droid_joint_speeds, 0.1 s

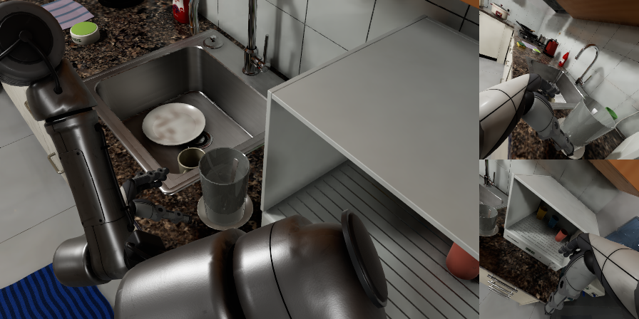R joints 76 65 -34 117 -106 104 -119, 536 -191 381, 0 0 -100, 100 0 0, 104, tips 9 -10 133, 25 112 135, 7 113 135, -11 113 131. L joints 99 34 -125 117 -145 100 47, 621 218 131, 91 -12 -41, -13 -99 -1, 104, tips 9 10 133, 25 -111 135, 7 -112 135, -11 -113 131. Torso joints 822. Camera 372 -318 842, 42 54 -73, 80 -61 0

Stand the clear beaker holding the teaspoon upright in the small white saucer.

[0.00, 0.00, 0.00, 0.00, 0.00, 0.00, 0.00, 0.00, 0.000, 0.000, 0.000, 0.000, 0.000, 0.000, 0.000, 0.000, 0.000, 0.000, 0.000, 0.000, 0.02, 0.02, 0.00, 0.07, 0.01, 0.04, 0.02, 0.00, 0.000, 0.000, 0.000, 0.000, 0.000, 0.000, 0.000, 0.000, 0.000, 0.000, 0.000, 0.000, 0.000]
